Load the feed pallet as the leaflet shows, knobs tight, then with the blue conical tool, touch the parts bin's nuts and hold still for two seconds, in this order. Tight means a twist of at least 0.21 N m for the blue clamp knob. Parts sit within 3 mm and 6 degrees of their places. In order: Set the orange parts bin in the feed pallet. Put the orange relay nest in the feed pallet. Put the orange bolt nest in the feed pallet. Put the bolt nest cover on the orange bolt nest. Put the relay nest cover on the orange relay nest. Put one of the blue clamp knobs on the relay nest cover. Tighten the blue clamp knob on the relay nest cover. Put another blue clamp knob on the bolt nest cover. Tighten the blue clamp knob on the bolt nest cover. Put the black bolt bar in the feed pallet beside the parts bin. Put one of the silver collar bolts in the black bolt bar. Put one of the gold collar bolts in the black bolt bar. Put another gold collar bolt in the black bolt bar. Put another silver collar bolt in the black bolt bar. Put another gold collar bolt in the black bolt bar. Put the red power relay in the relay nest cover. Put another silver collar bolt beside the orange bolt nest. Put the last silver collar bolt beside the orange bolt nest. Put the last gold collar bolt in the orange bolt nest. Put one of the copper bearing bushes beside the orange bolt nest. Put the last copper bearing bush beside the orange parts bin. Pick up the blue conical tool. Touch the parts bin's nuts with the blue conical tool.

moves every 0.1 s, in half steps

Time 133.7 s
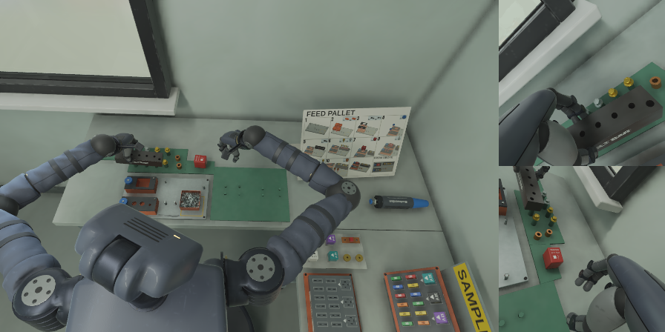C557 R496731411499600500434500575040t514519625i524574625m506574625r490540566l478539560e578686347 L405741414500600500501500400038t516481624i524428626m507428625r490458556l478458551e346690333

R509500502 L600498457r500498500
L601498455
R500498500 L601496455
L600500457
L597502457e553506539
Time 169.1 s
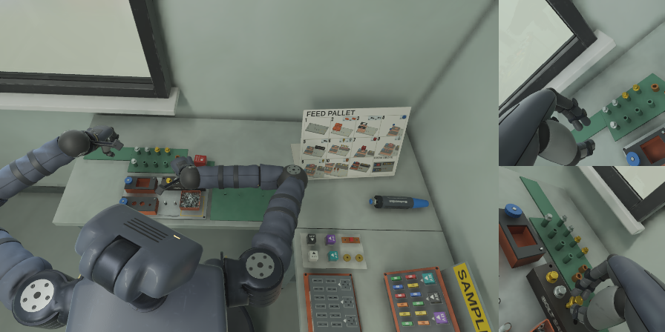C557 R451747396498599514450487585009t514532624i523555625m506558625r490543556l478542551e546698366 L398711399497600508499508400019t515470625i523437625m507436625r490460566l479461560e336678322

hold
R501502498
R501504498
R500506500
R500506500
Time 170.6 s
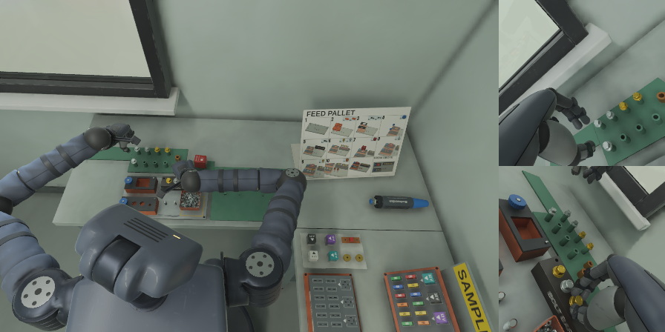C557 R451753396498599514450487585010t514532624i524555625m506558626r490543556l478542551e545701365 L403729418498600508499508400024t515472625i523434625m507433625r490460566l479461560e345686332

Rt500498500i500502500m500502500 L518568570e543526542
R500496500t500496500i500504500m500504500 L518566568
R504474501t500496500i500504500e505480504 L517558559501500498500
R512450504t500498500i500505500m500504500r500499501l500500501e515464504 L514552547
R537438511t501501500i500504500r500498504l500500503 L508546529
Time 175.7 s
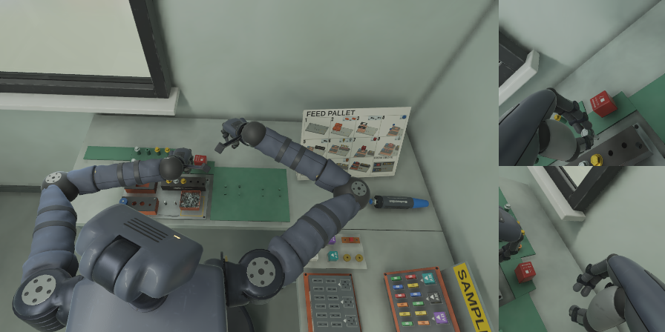C557 R497711411498599514450487585019t515530624i524564625m506564626r490540566l479539560e581677344 L459740400500600509500509400007t515464625i523444625m506441626r490458556l478459551e379696354

L539518473i499503499r499499500l500499500e532514508
L522528485e519516502
L508520493
hold
L500500500
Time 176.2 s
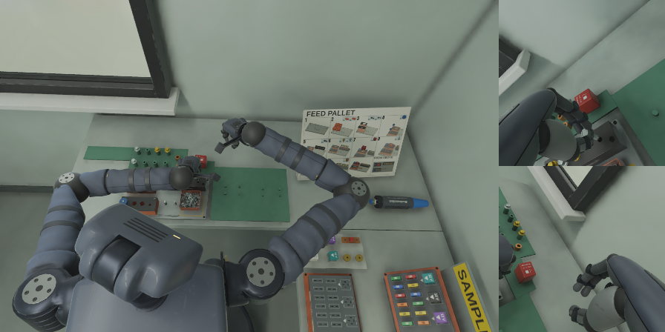C557 R497711411498599514450487585019t515530624i524564625m506564626r490540566l479539560e581677344 L465745396500600508500508400007t515464625i523443625m506441626r490457556l478458551e384698355

hold
Lt499489496i500503499m500510495
L504500498505500509500
L508502496508500519500
L508502496506500515500
L504504498
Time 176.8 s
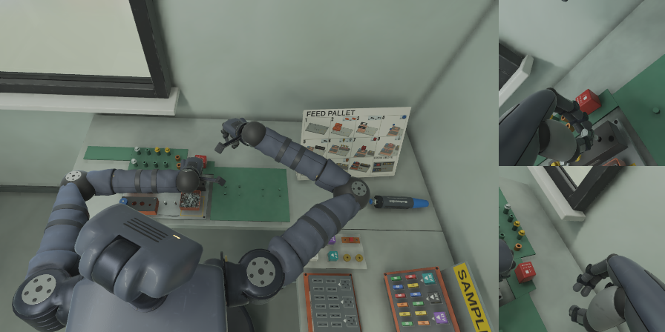C557 R497711411498599514450487585019t515530624i524564625m506564626r490540566l479539560e581677344 L466745396491599513499512401007t515464624i524444625m507441626r490457556l478458551e389697356

L500508500
L497508500
L498508499
L501510498
L503510500
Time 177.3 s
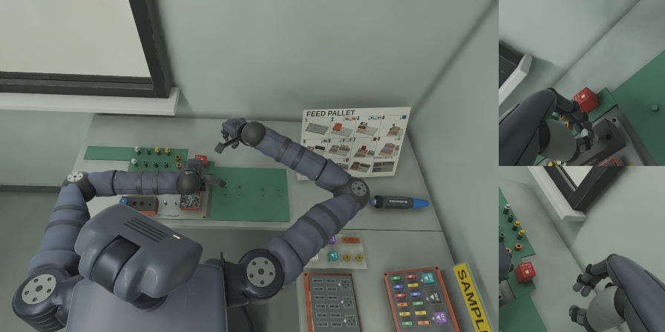C557 R497711411498599514450487585019t515530624i524564625m506564626r490540566l479539560e581677344 L466748396491599513499513401007t515464624i524444625m507441626r490457556l478458551e389699356

L500508500
L498506499t501489497
hold
hold
hold
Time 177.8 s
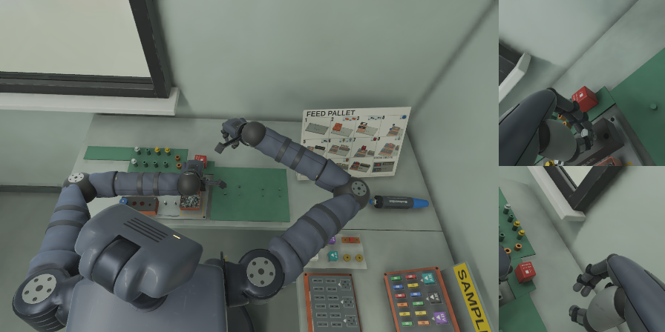C557 R497711411498599514450487585019t515530624i524564625m506564626r490540566l479539560e581677344 L466749396491599513499513401007t515464625i524444625m507440626r490457556l478458551e389700355

L500510500
L500520500
L500520500
L501512498t501491497i499501499m499508496
L501506498t500497499i500501500m500503499
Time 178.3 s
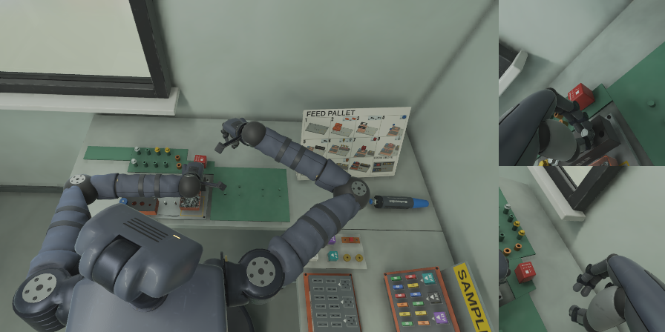C557 R497711411498599514450487585019t515530624i524564625m506564626r490540566l479539560e581677344 L466753396491599513499513401007t515464625i524444625m507440626r490457556l478458551e389702355

Lt500501500i500499500m500499500
Lt500503500i500498500m500498500
Lt500504500i500497500m500496500
L500498500t500504500i500496500m500496500
Lt500504500i500496500m500497499r500500503l501502502
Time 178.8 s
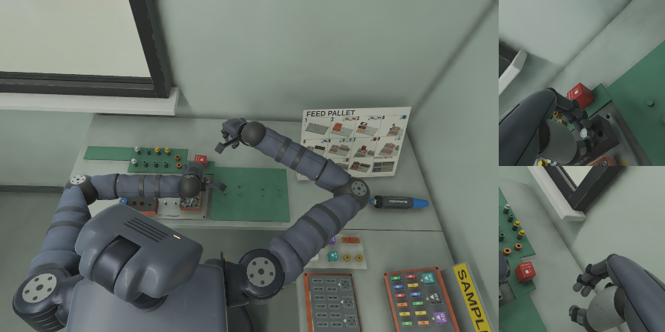C557 R497711411498599514450487585019t515530624i524564625m506564626r490540566l479539560e581677344 L466753396491599513499513401015t514468625i524440625m507436626r490457556l478458551e390702355

Lm500499499r500501504l500501503
Lt501501500i500498501r500502507l501502505
Lm500501500r500501504l500501503
L498496499i500499500r500499503l501502503
L494476501r500500502l501501503e492480504
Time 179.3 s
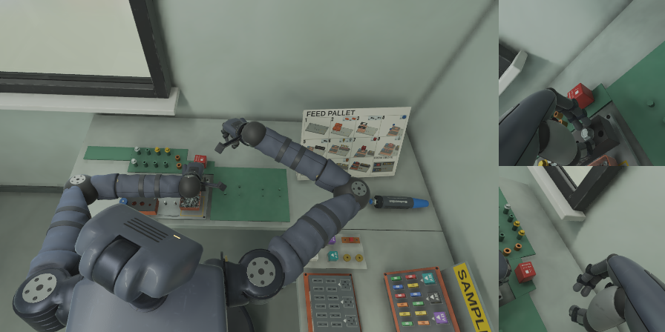C557 R497711411498599514450487585019t515530624i524564625m506564626r490540566l479539560e581677344 L466752396491599513499513401019t515471625i524437626m507436625r490459563l478461556e389702355

R494502501t500498500i500503500m500502499 L484456500r500500502
R470516509 L455456503
R438532520499500502500t500498500m500502500 L423466503r500501501l500500501
R417542528497500500500 L404472506e414478473
R408546532497500500500 L398478506r500501501e410476465
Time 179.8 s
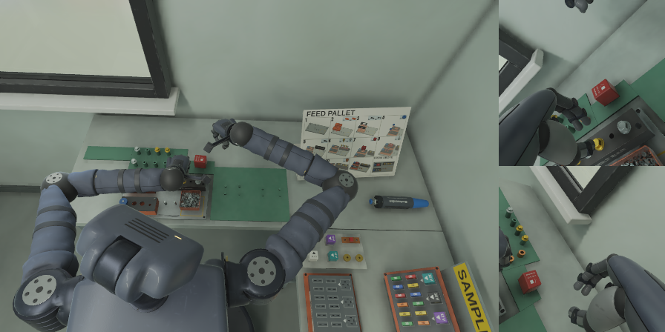C557 R486717415497599513450487585024t515528624i524566625m506566625r490540566l479539560e572680353 L451742396491599513499513401020t515471625i524436625m507436625r490460565l479462559e375695352

R408548532 L398478506e411476458
R411548529499502502500 L401478503
R411548529e416518546 L401478503
R408548529497500500500 L399478505
R407546531 L401480506
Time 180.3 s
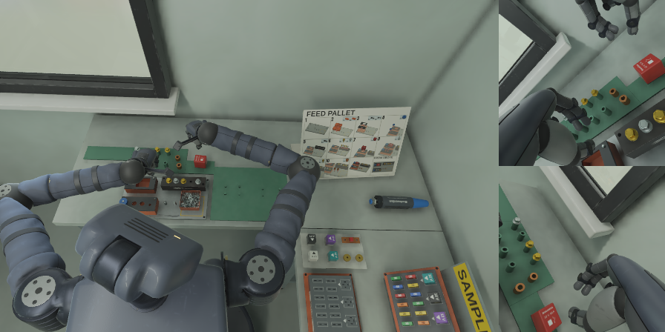C557 R461730424497599510450490586024t515527624i524566625m506567625r490540566l479539560e549685367 L423736398491599513499513401020t515471625i524436625m507436625r490460566l479462559e351690338

R408548532499500502500 L405480504
R411548532 L415482504e451482443
R415546530499500502500 L429484503e458482449
R422542528 L442488503e471484462
R433538524e422516502 L458490502
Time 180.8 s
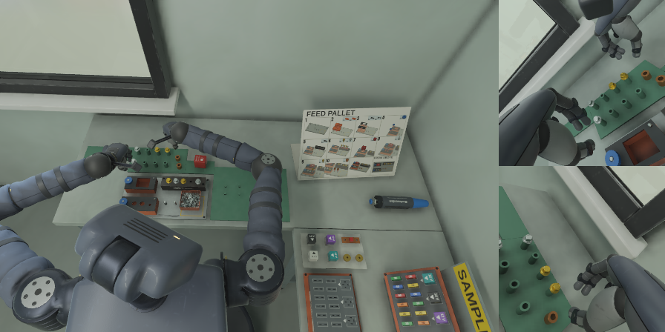C557 R436743432496600508450492586024t515527624i524566625m506567625r490540566l479539560e523693372 L401732399491599513499513401020t515471625i524436625m507436625r490460566l479462559e338685323

R454534517500502500500 L476494501
R473530512
R488520506500500503500
hold
hold
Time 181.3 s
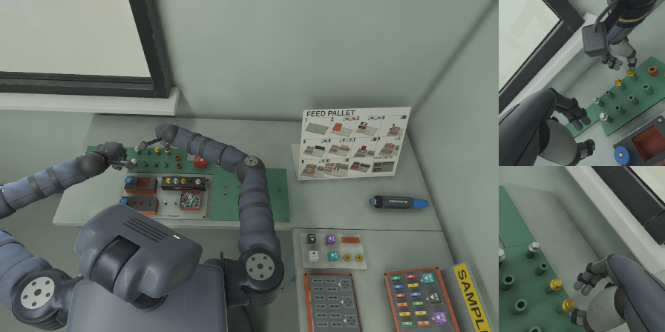C557 R429750435495600507450492586024t515527624i524566625m506567625r490540566l479539560e514695371 L398731400491599513499513401020t515471625i524436625m507436625r490460566l479462559e336684321

hold
hold
hold
R503510500
R503520500
R500526500
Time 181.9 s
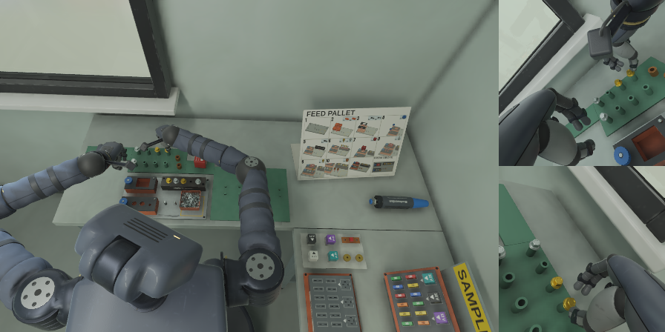C557 R429752435495600507450491586024t515527624i524566625m506567625r490540566l479539560e514696371 L398731400491599513499513401020t515471625i524436625m507436625r490460566l479462559e336684321

R498524499t500504500i500497500m500496500
R500518500t500505500i500496500m500495500
R500510500501500498500t500505500i500496500m500495500
R500506500t500504500i500496500m500495500
Rt500504500i500496500m500495500
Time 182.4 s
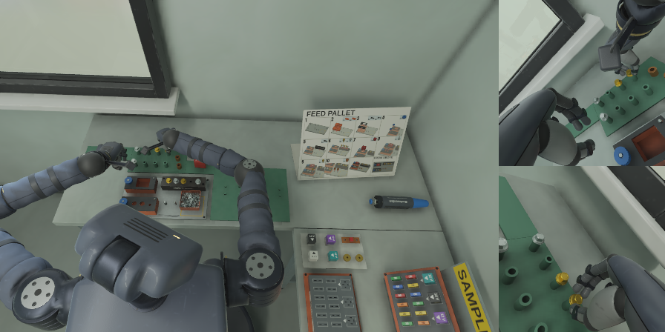C557 R429756435496600508450491586013t515533624i524562625m506561625r490540566l479539560e513699371 L398731400491599513499513401020t515471625i524436625m507436625r490460566l479462559e336684321

Rt500499500i500496500m500495500
Ri500496500m500499499
Ri500496500
Ri500495500
Ri500497500
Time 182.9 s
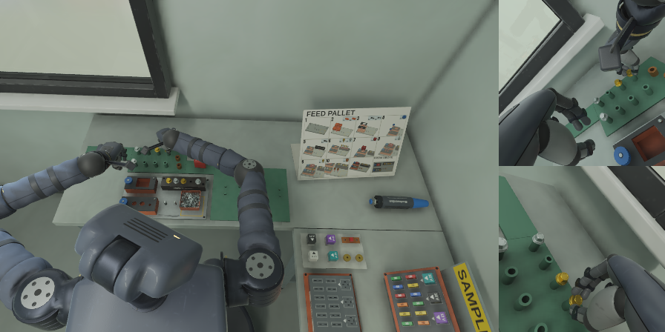C557 R429756435496600508450491586011t515531624i524556626m507559625r490540566l479539560e513699371 L398731400491599513499513401020t515471625i524436625m507436625r490460566l479462559e336684321

Rt500505499i499499499m500498500
R501498498t501510497i499498498m500496498r500500498l500500498
R500478500t502513496i499496498m499495498r500500497
R501454498i499495498m499494497r500500497l501500497
R509432489t501506499i499497499m499495498r500500497
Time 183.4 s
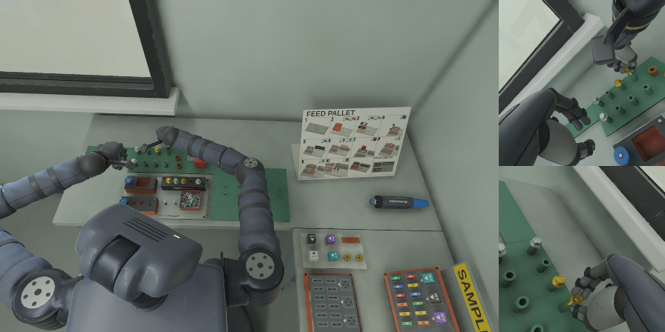C557 R429751435496600508450491586009t515534624i524556625m506559625r490540563l479539557e514696371 L398731400491599513499513401020t515471625i524436625m507436625r490460566l479462559e336684321

R520428475i499496499r500500497l501501497e539460508
R538448451r500500497e565468505 Le503506500
R554478428t501508498m500494498r500500497l500500498e584486497
R564496418t501510497i499496498m500494497r500501497l500500498
R567498415497500500500l500500498
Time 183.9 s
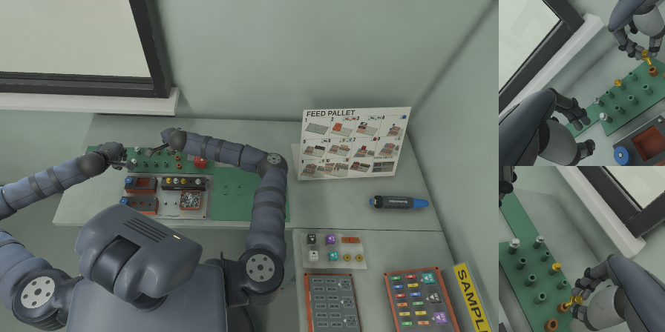C557 R441740420496600508451491586008t515534624i524556625m506559625r490540559l479539554e532691371 L398731400491599513499513401020t515471625i524436625m507436625r490460566l479462559e336685321

R564500415t501511497i499495499m500493497r500501498l500501498
R560502417i499495499r500501498
R554504425l500501499e563498478
R545508439
R532520459m500492496r500502499l500501499
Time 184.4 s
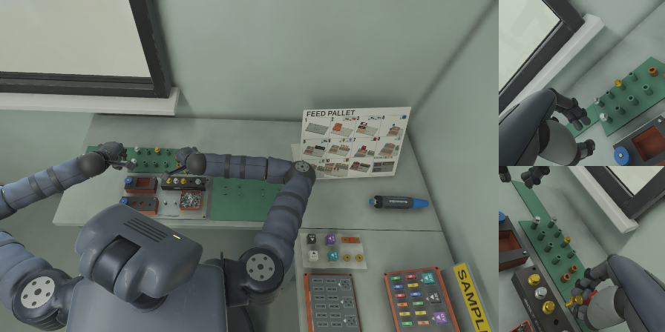C557 R456740399495600508451491587008t514534624i524555625m506559626r490541556l478541551e551692365 L398731400491599513499513401020t515471625i524436625m507436625r490460566l479462559e336685321

R517530475
R506522489
R501508498
hold
hold
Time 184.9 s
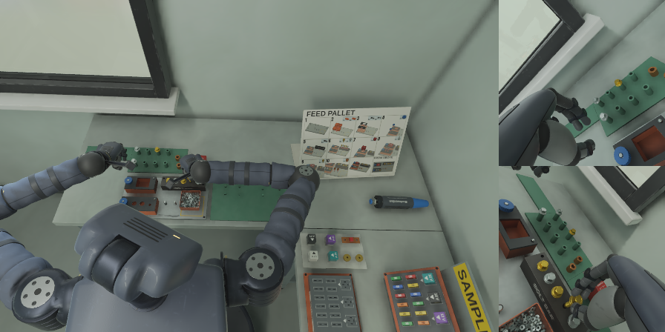C557 R458745396496600507451492587008t514534624i524555625m507559626r490543556l478542551e554694363 L398731400491599513499513401020t515471625i524436625m507436625r490460566l479462559e336685321

R500502497508500496500
R498504496517500495500
R498504496512500497500
R498504499504500498500
R502506501
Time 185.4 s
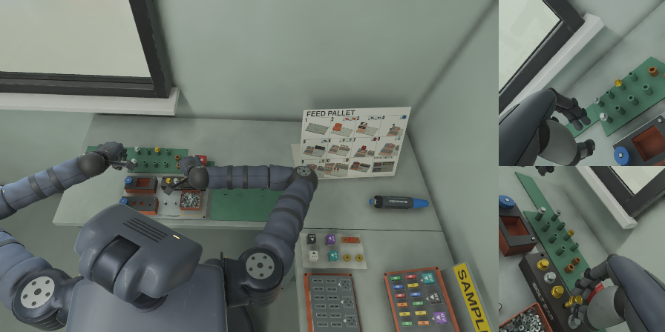C557 R458746396498599515450486586008t514534624i524555625m507559626r490543556l478542551e552695364 L398731400491599513499513401020t515471625i524436625m507436625r490460566l479462559e336685321

R502508501t503510497m499491496r499500500
R500510500
R500510500
R501510498
R501510498
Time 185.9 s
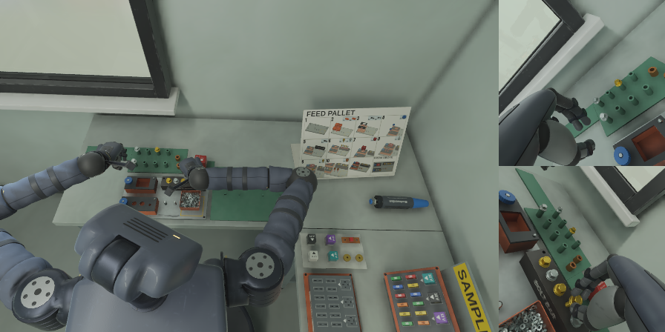C557 R458748396499599515450486586008t515534624i524555625m506558626r490543556l478542551e552697363 L398731400491599513499513401020t515471625i524436625m507436625r490460566l479462559e336685321

hold
hold
hold
R500510500
R500520500
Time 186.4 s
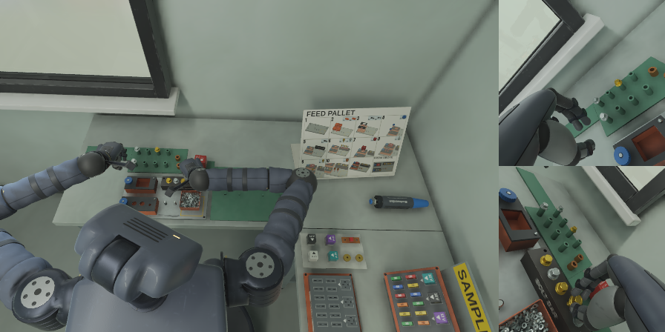C557 R458750396499599515450486586008t515534624i524555625m506558626r490543556l478542551e552698363 L398731400491599513499513401020t515471625i524436625m507436625r490460566l479462559e336685321

R500520500e497504500
R500514500t501508498i499497499m499493497
Rt500503500i500499500m500498499
R501500498t500499500i500501500m500501500
Rt500498500i500502500m500502500
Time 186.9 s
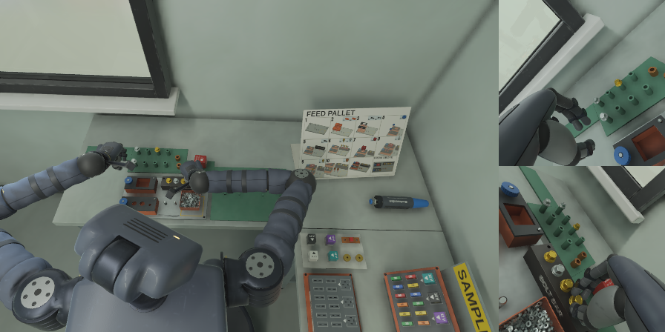C557 R458753396499599515450486586009t515533625i524556626m506559626r490543556l478542551e552699363 L398731400491599513499513401020t515471625i524436625m507436625r490460566l479462559e336685321

Rt500496500i500503500m500503500
Rt500495500i500504500m500504500
R500500500t500495500
Rt500495500m500502500
hold
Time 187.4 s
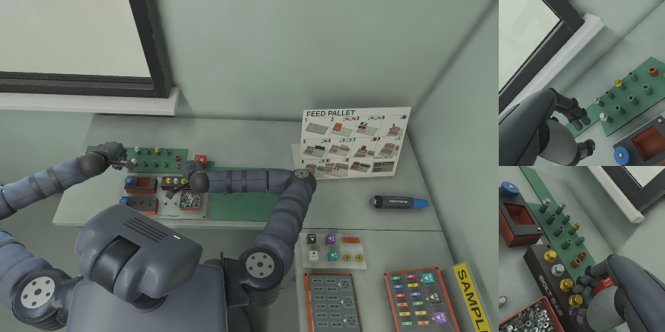C557 R458753396499599515450486586019t515528624i524561626m506564626r490543556l478542551e552699363 L398731400491599513499513401020t515471625i524436625m507436625r490460566l479462559e336685321

hold
L506500502t500504500i500496500m500496500
L530506511498502499500t500512500i500487500m500487500
R500496500 L558512520496502499500t500513500i500487500m500487500
R506478502 L577516528494502498500i500491500m500491500
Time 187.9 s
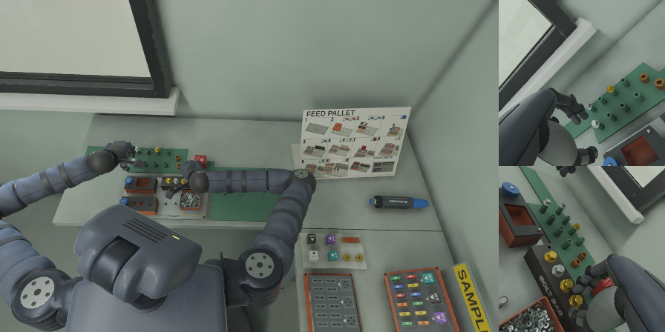C557 R458752396499599515450487586021t515527624i524561626m506564626r490543556l478542551e552698363 L407733403492599511498511401043t515482625i524424625m507424625r490460566l479462559e340686327

R516458505t500502501i500503500r500499502l500499501 L586518532495502496500
R544456512t500503500r500498506l501498505 L589518532495502496500e563508565
R571464520r500500505l501499504 L591518531495504496500e569506562
R589472526r500499503l501499506 L592516532497504498500e571510556
R595476529r500500502 L592518532497504498500e574514551
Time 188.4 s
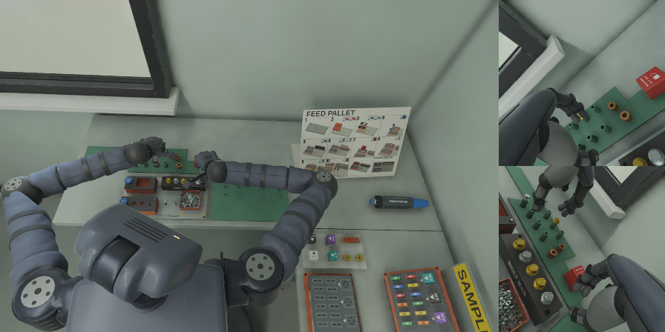C557 R475742401499599515450486586019t515529624i524564626m506564626r490541561l479539557e565691357 L432738411495600506495506400047t515484625i524422625m507422626r490460566l479462559e359689344

R595478529m500500499r500500502l500499504 L591520531495502496500e578514546
R593478527r500500502l500500502 L588520531497502495500e576512539
R594476526r500500502 L586518530497504495500
R596476527r500500502 L585516528495504496500
R593476527e546474445 L576514527497502498500
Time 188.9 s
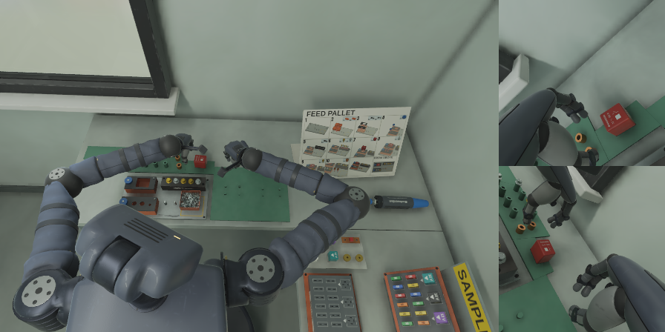C557 R501736408498599515450486586019t515530624i524564626m506564625r490541565l478539560e583685341 L456743419498600501493501400047t515484625i524422625m507422626r490460566l479462559e381692355

R589480526r500499501 L561514523500502497500
R578480523r500499501 L543518516500502497500
R566484519 L525522510
R553486516 L512516504
R540490514
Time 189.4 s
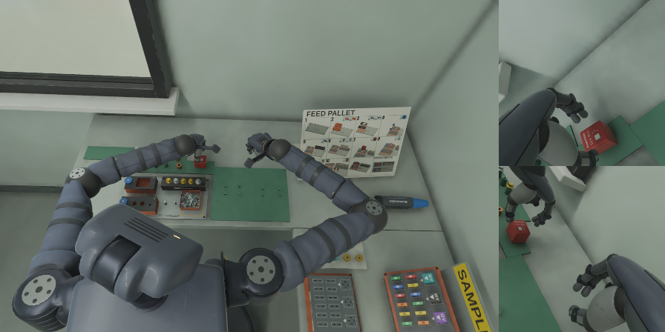C557 R521731414498599515450486586019t515530624i524564626m506564625r490540566l478539560e590681330 L465748423500600500492500400047t515484625i524422625m507422626r490460566l479462559e393695357

R522494507
hold
hold
hold
L500512500
L500524500
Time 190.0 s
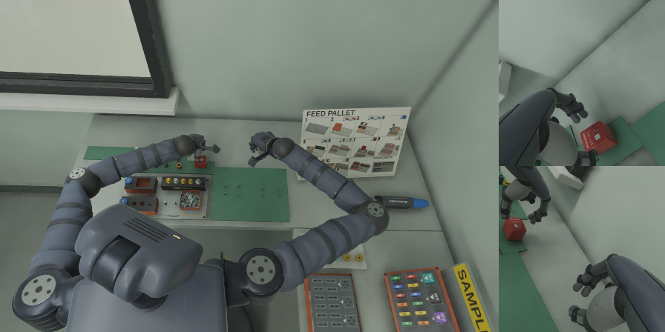C557 R522731414498599515450486586019t515530624i524564626m506564625r490540566l478539560e591681329 L465749423500600500492500400047t515484625i524422625m507422626r490460566l479462559e393696357

L500528500498502499500
L500528500t500494500i500504500m500505500
L500522500500500500500i500505500
L500514500t500494500i500505500m500505500
Lt500495500i500505500m500506500
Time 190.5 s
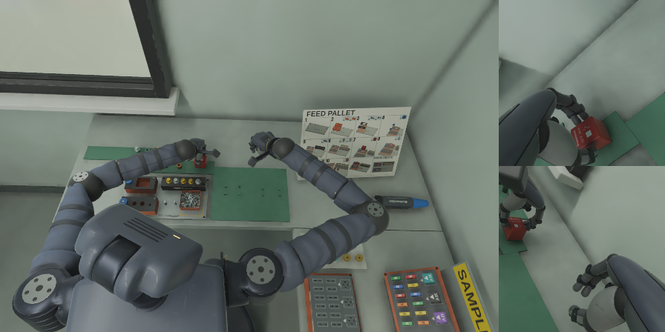C557 R522731414499599515450486586019t515530624i524564626m506564625r490540566l478539560e591681329 L465755423500600500491500400037t515479625i524427625m507427626r490460566l479462559e393699356

L498502499t500496500i500505500m500505500
Lt500499500i499500500m500501500
L500502500t500491498i499503499m499503498r500500499l500499499
Lt501482495i499506498m499507497r500500497l501499498
Lt502478494i499510498m500510497l501499497
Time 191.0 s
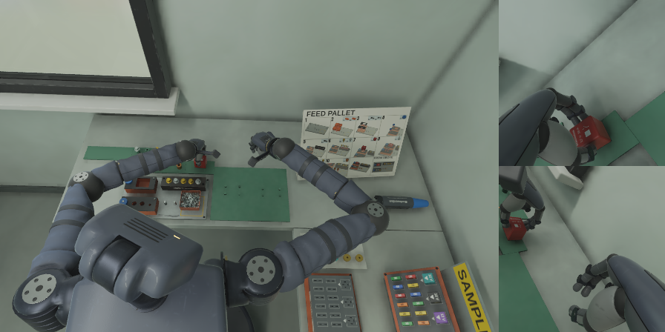C557 R522731414499599515450486586019t515530624i524564626m506564625r490540566l478539560e591681329 L465755423500600500491500400032t515476624i523429625m506429625r490460565l479461558e393699356

L500496500m500510497r500500497
L500476500i499511498m500511497r500500497l500500498e495480503
L498452499500498500500r500500497l500500498
L488430493t501480494r500500497l500500498
L474422485500498500500
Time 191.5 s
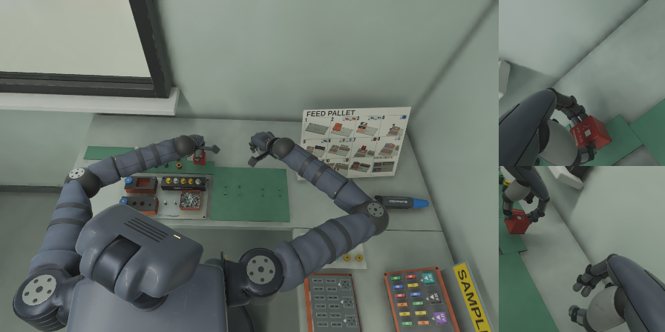C557 R522731414498599515450486586019t515530624i524564626m506564625r490540566l478539560e591681329 L464746422500600500492500400032t515476624i523429625m507429625r490460560l479460554e391694357

L447438471500496500500t501479494r500499497l500499498
L421466458500496500500e418482478
L407486450500496500500e402488466
L404496447r500499499l500499498e405496459
L404502447497496500500e410500452
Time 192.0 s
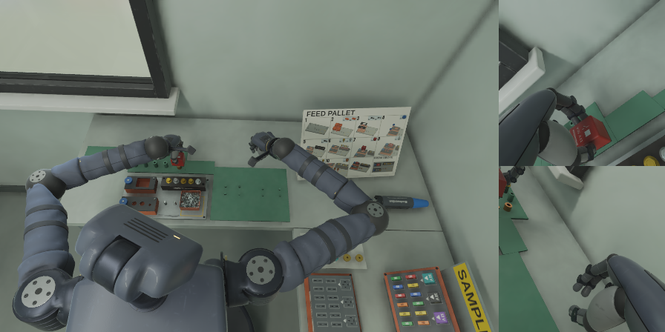C557 R522731414498599515450487586019t515530624i524564626m506564625r490540566l478539560e591681329 L443737411500600501495501400032t515476624i523429625m507429625r490459557l478459552e369690350

L407502447e409496444
L407502447497496500500m499511496r500499499
L408502448
L419510454500498500500
L434518464500498500500
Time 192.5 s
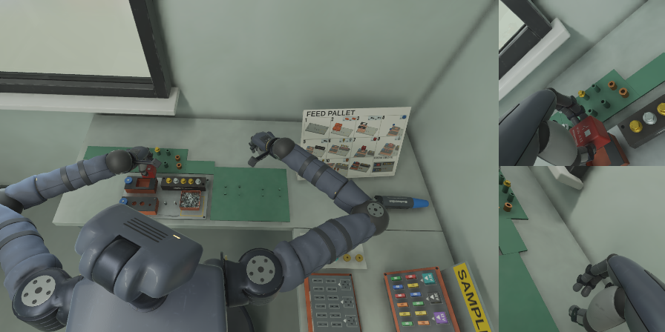C557 R522731414498599515450486586019t515530624i524564626m506564625r490540566l478539560e591681329 L418738397500600500498500400031t515476624i523429625m506429625r490458556l478458551e346690333

L459528478
L480534490499498502500
L494522495
L498508499
hold
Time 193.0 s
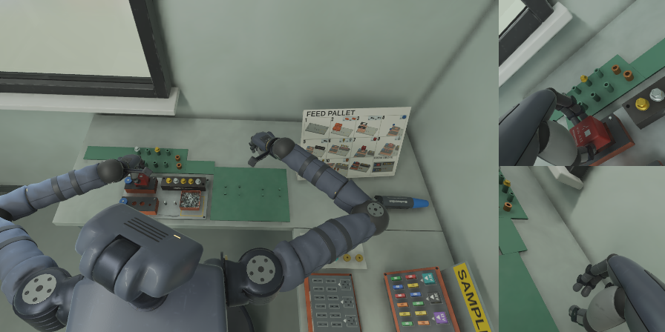C557 R522731414498599515450487586019t515530624i524564626m506564625r490540566l478539560e591681329 L412744394500600500500500400031t515476624i523429625m506429625r490458556l478459551e342692328

hold
L500506500500502497500
L500512500499502494500
L498512499
L498510499
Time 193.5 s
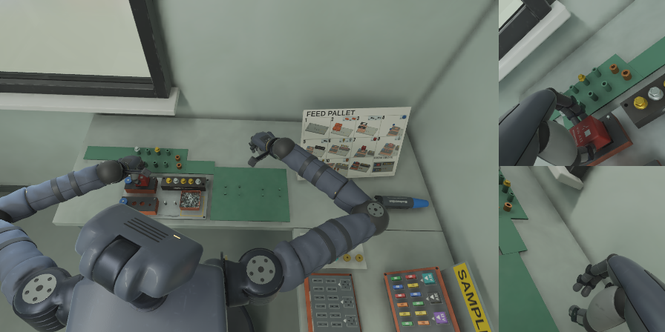C557 R522731414499599515450486586019t515530624i524564626m506564625r490540566l478539560e591681329 L412746394502600500499500400031t515476624i523429625m506429625r490458556l478458551e342693327

L500510500e500500500
L503512500e500496503
L500518500e502502501
L498522499e501510498
L500518500
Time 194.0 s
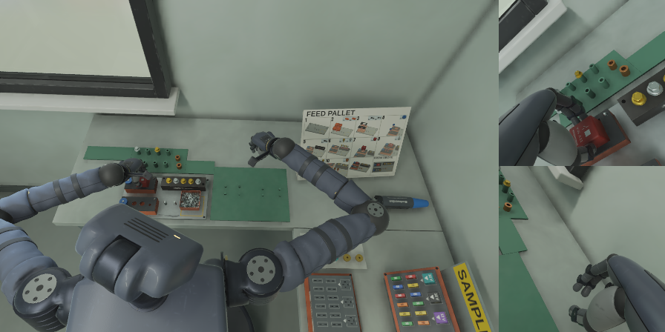C557 R522731414499599515450486586019t515530624i524564626m506564625r490540566l478539560e591681329 L412751394502600499499499400031t515476624i523429625m506429625r490458556l478459551e342694327

L501512498
hold
hold
Lt500485496i500508498m500508497
Lt500495499i500503499m500503499
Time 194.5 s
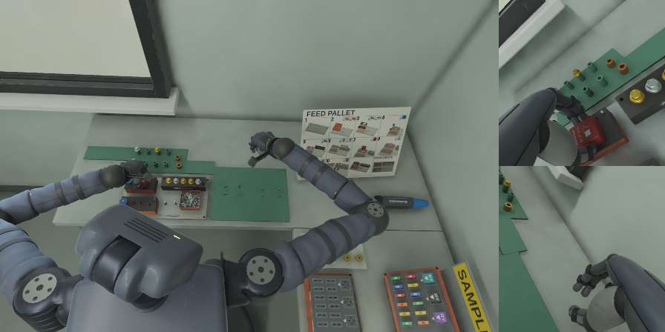C557 R522731414499599515450486586019t515530624i524564626m506564625r490540566l478539560e591681329 L413752394502600500499500400032t515476624i524429625m506429625r490458556l478459551e342695327

Lt500501500i500499500m500499500
Lt500502500i500497500m500498500
Lt500502500i500496500m500497500
Lt500503500i500496500m500496500
Lt500505500i500497500m500496500r500500503l500501504
Lm500497500r500501504l500501503
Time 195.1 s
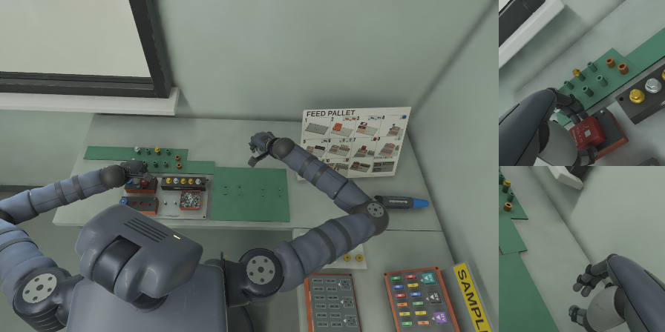C557 R522731414499599515450486586019t515530624i524564626m506564625r490540566l478539560e591681329 L413752394502600500499500400042t515481624i524424625m506424625r490458557l478459552e342695327

Li500499500r500502507l501502505
Lr500500504l500500503
Lr499500503l500500503
Lr500500502l500500502
L499494502r500501503
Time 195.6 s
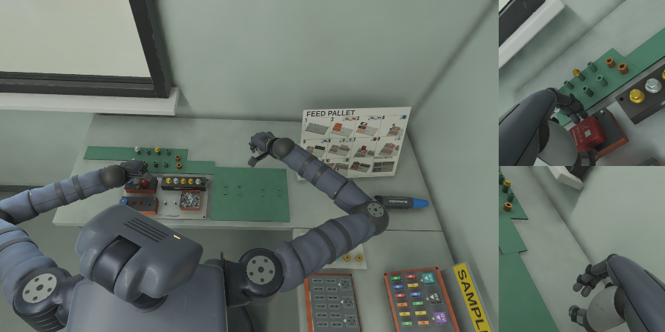C557 R522731414499599515450486586019t515530624i524564626m506564625r490540566l478539560e591681329 L413752394502600500499500400046t515484624i524423625m506423625r490459564l478460557e342695327

L499474502r500500502l501500501
L495456509t500496500i500504500m500504500r500500501l501501502
L481462534504500501500t500489500i500511500m500511500r500500501
L463478560506500502500t501494500i500502500m500502500r500501500l500500501
L453490575506500502500t500499500i500501500m500502500
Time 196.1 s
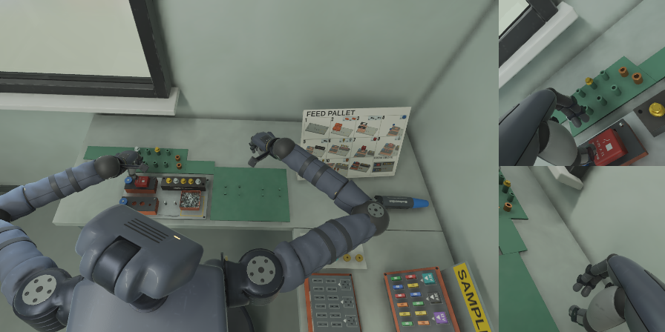C557 R522731414498599515450486586019t515530624i524564626m506564625r490540566l478539560e591681329 L408744401501600502499502400031t515476624i524430625m506430625r490460566l479461560e342692327

L454500578507498501500t500497500i500503500m500504500e507494511
L457508571507498501500i500504500m500505500
L465512557506500502500t500498500i500502500m500501500
L479522537506500502500t501492498i500504499m500504498r500499499l500500499
L488530519t500499500i500502500m500501500r500500501l501500500
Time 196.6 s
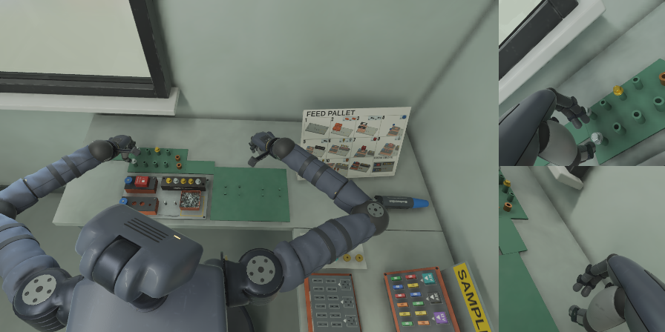C557 R522731414499599515450486586019t515530624i524564626m506564625r490540566l478539560e591681329 L398747419500600507499507400024t515473624i524433625m506433625r490460565l478461559e344693330

L494522508t500495499i500502500m500503500r500499500
L499508502t501490498i499504499m500505499r500500497l500500497
Lt500502500i500499500m500499500r500500501l500501500
Lr500500501l500500501
Lt499507502l500500502
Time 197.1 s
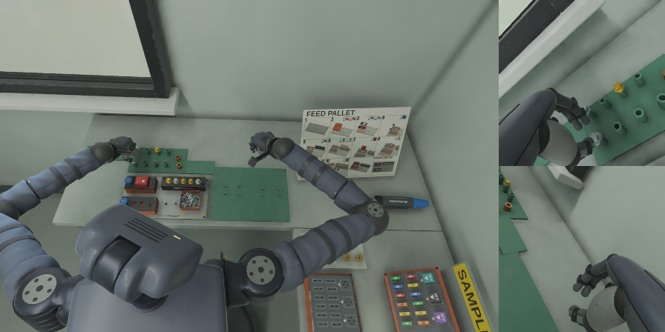C557 R522731414499599515450486586019t515530624i524564626m506564625r490540566l478539560e591681329 L398750420500600508500508400020t516470623i523434625m506435625r490460566l479461559e345694330

Rt500496501i500506501m500497498
Rt499483503i498520503m499485486
Rt500471502i495532501m499480469
Rt500468498i495531497m500487461
Rt500475496i494520495m501495467
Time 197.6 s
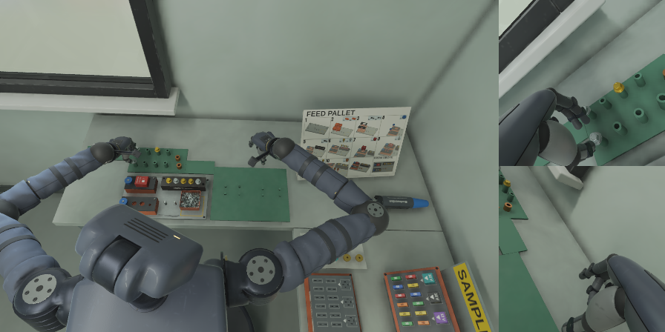C557 R522731414499599515450486586053t515502626i520596627m505544592r490540566l478539560e591681329 L398750420500600508500508400024t515473625i524434625m506434625r490460566l479461560e345694330

Rm501500483
Rt500494498i497505498m500500493
Rm500500498
hold
hold
hold
